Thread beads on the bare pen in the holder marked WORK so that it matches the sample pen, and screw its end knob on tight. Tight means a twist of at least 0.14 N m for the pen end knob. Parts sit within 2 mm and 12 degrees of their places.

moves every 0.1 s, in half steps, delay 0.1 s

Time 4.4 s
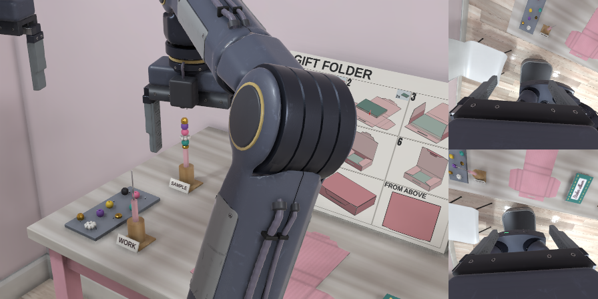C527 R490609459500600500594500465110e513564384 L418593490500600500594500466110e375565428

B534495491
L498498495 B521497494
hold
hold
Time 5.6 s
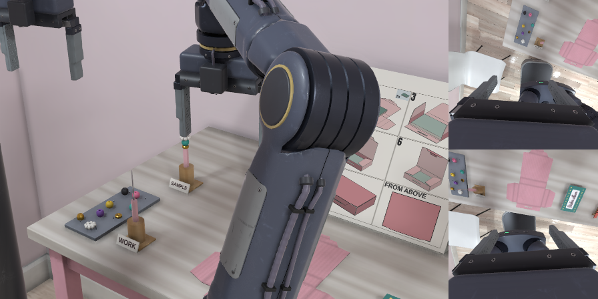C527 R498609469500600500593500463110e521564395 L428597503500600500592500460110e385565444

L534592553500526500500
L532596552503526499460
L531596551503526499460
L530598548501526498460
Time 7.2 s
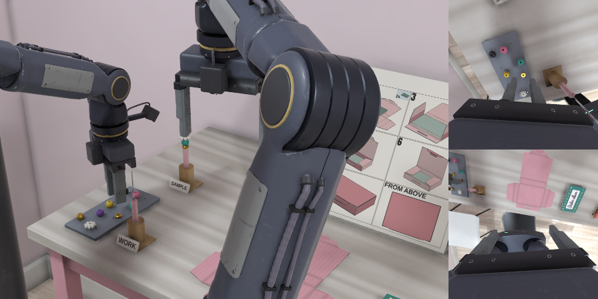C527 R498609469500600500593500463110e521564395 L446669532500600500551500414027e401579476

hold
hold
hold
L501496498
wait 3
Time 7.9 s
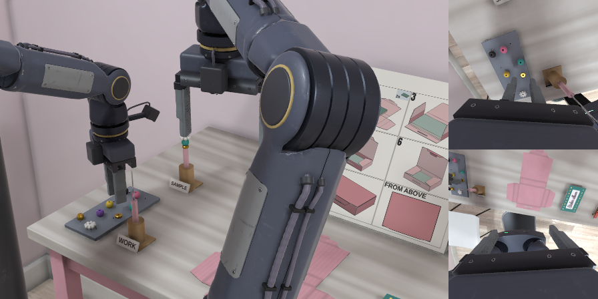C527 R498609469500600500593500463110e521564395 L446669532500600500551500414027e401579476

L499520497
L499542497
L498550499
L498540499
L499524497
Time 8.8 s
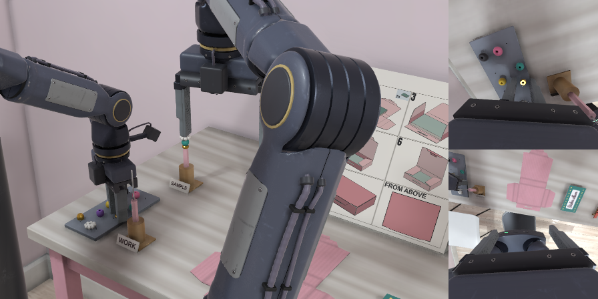C527 R498609469500600500593500463110e521564395 L446680532500600500551500414027e403582479

L501498498500500500483
hold
hold
hold
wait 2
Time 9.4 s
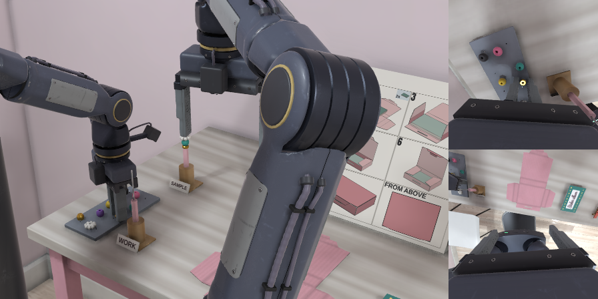C527 R498609469500600500593500463110e521564395 L446680532500600500551500414013e403582480

hold
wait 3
L499470497500496500500
L499438497500486500500
L501410498500470500500
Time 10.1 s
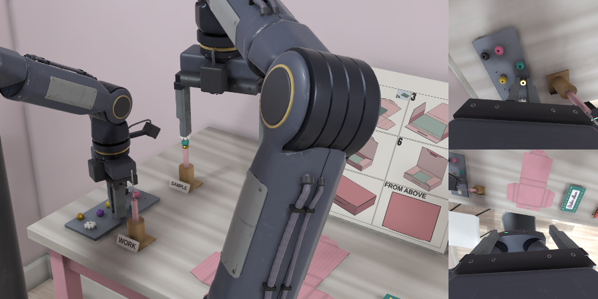C527 R498609469500600500593500463110e521564395 L446676532500600500553500415013e402581479

L501402498500454500500
L503396495500446500500
L505396489499444502500
L516404472499446502500
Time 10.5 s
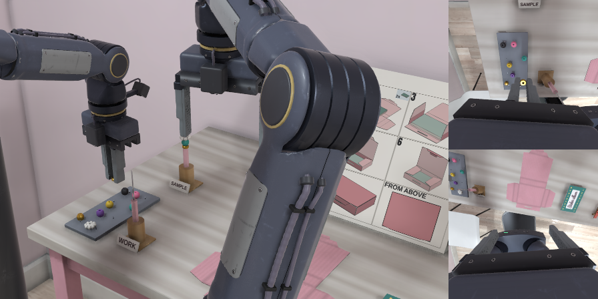C527 R498609469500600500593500463110e521564395 L446656531500600500577500436013e401576472

L527418455500446500500
L537444438500448500500
L542464434500452500500
L536482442500462500500
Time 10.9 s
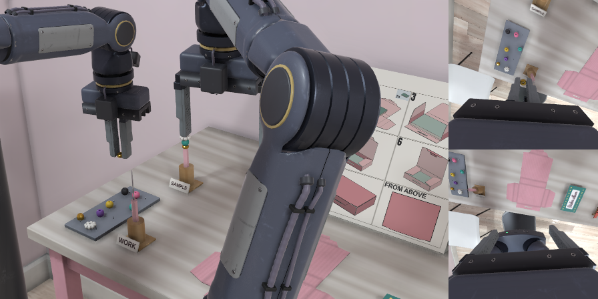C527 R498609469500600500593500463110e521564395 L452641522500600500595500469013e402571464

L527488455500472500500
L515494474
L504498491500496500500
L499500497
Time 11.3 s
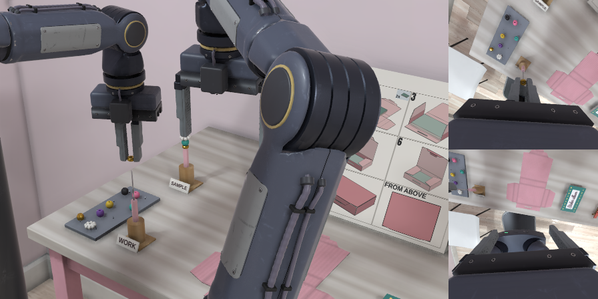C527 R498609469500600500593500463110e521564395 L457639515500600501599500485013e403568459

L498500499498500499500
hold
hold
L500512496
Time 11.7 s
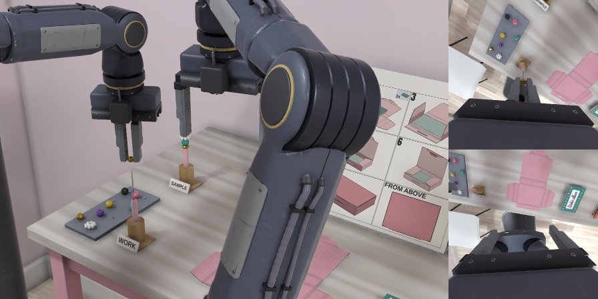C527 R498609469500600500593500463110e521564395 L457640515500600500599500486013e403569459

L499524493
L498528495
L499522497
L501532498
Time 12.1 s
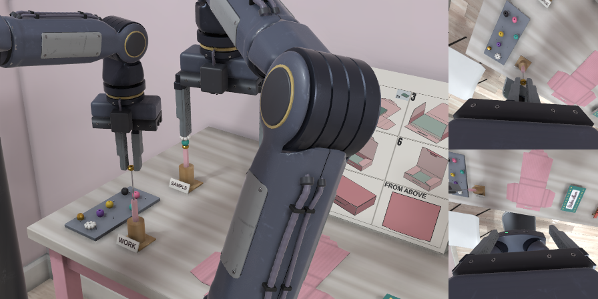C527 R498609469500600500593500463110e521564395 L457644514500600500599500485013e403569460

L501546498
L499556497
L498556499
L498544499
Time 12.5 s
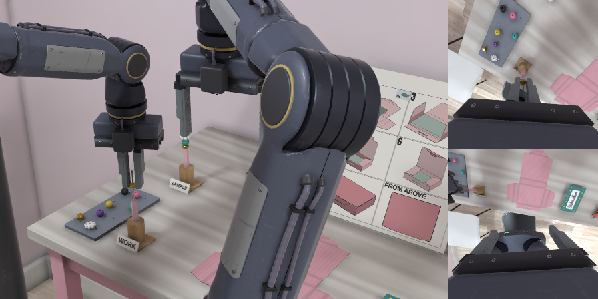C527 R498609469500600500593500463110e521564395 L457654514500600499599500485013e404570462

L498528499
L501514498
hold
hold
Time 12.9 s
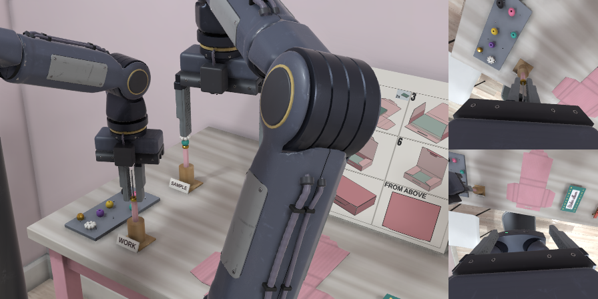C527 R498609469500600500593500463110e521564395 L457659514500600500599500485013e405571464

hold
L499498497502500501514
hold
hold
hold
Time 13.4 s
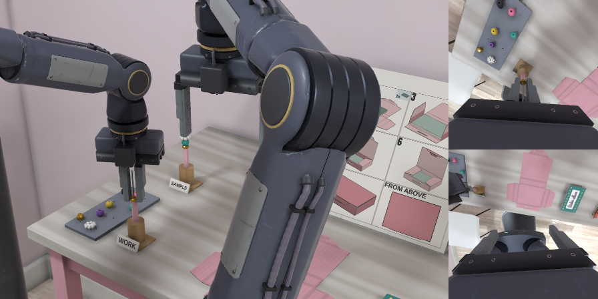C527 R498609469500600500593500463110e521564395 L457659514500600500599500485013e405570463

hold
hold
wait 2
L498466499500488500500
L497440505500472500500
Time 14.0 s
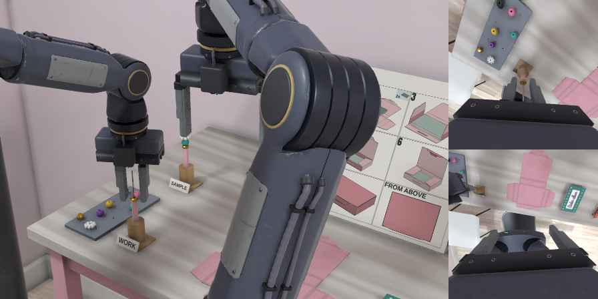C527 R498609469500600500593500463110e521564395 L457659514500600500599500485027e405570463

L492454534500454500500
L487492567500442500500
L482534585500436500500
L483558583500438500500
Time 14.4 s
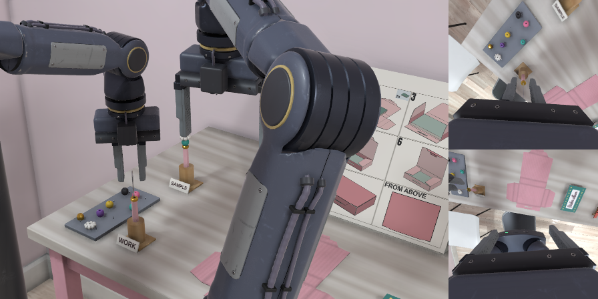C527 R498609468500600500593500463110e521564395 L456652521500600500599500515027e407571464

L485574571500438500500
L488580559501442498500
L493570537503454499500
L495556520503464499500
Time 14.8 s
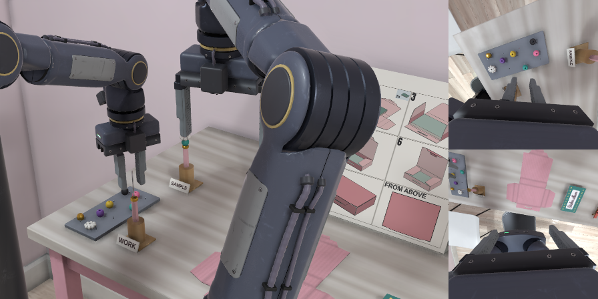C527 R498609469500600500593500463110e521564395 L453666536500600499584501555027e415578474

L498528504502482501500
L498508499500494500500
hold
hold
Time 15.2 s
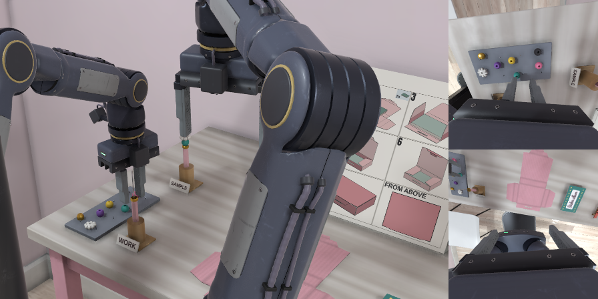C527 R498609469500600500593500463110e521564395 L452674539500600500573500568027e417581477

L487496491500540500497
L471492486500578500500
L463496484500596500507
L468502484500592500500
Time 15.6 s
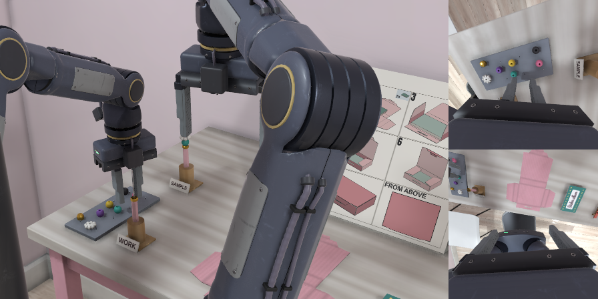C527 R499609469500600500593500463110e521564395 L450673538500600500588500547027e414580477

L479504489500560500500
L492500494500522500500
L499498497500504500500
hold
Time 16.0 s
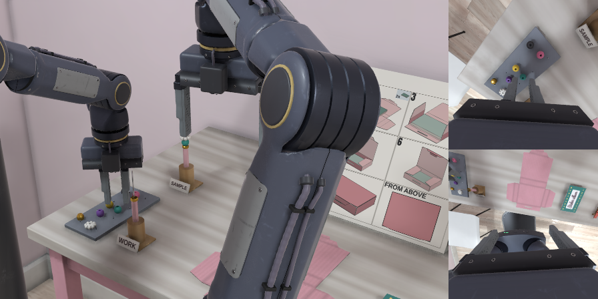C527 R498609469500600500593500463110e521564395 L445673536500600500600500505024e408579477

hold
hold
L496512498
L496524498
L496528498
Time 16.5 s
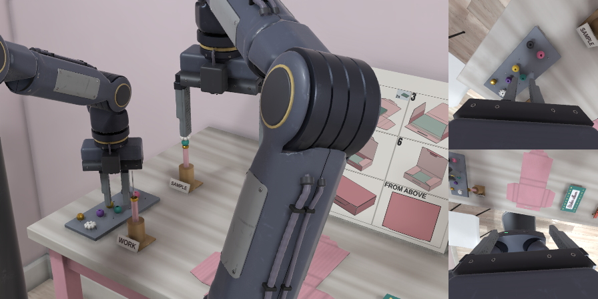C527 R498609469500600500593500463110e521564395 L445675536500600500600500505024e408580477

L501522498
L499516497
L501510498
hold
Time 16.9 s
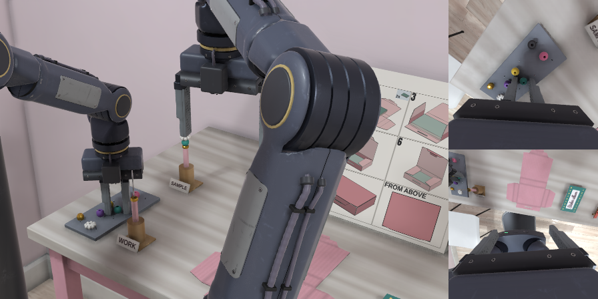C527 R498609469500600500593500463110e521564395 L445680536500600500600500505024e409581478

hold
L499498497500500500488
hold
hold
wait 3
